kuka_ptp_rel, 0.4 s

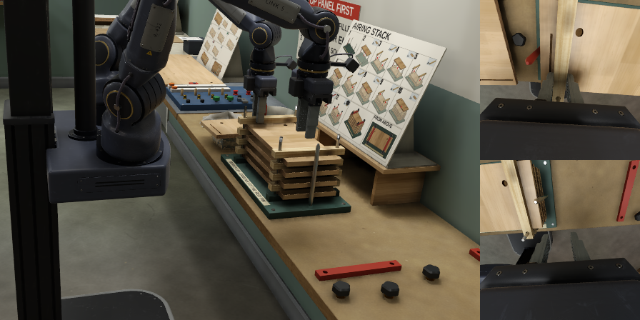R joints 42 11 28 97 -26 70 -6, 402 -386 225, 0 0 -100, 1 -100 0, 36. L joints -42 45 -6 91 -14 57 45, 424 -54 149, 0 0 -100, -1 -100 0, 21. Torso joints 510. Base. Camera -154 -1463 606, 33 87 -36, 94 -33 8

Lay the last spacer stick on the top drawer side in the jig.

L: PTP_REL {A1 0.05, A2 0.10, A3 -0.01, A4 -0.10, A5 0.00, A6 -0.02, A7 -0.05}
L: GRIP(36.0)
